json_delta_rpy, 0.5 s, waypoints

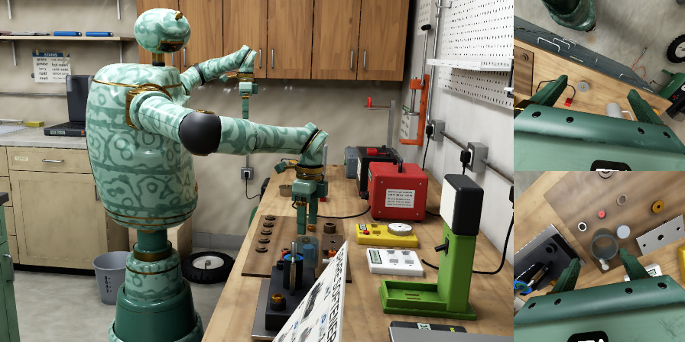R 452 -368 125, 0 -1 -100, 46 89 0, 72. L 309 341 310, 0 0 -100, 0 100 0, 110. Base. Camera 276 -1489 542, 4 97 -24, 100 -4 1

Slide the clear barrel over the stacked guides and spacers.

{"right": {"position": {"x": 3.3, "y": 10.1, "z": -14.7}, "rotation": {"roll": -0.1, "pitch": 0.1, "yaw": -19.5}}, "left": {"position": {"x": 0.0, "y": 0.1, "z": -0.1}}, "base": {"forward": 0.0, "left": -0.2, "turn_left": 0.0}}
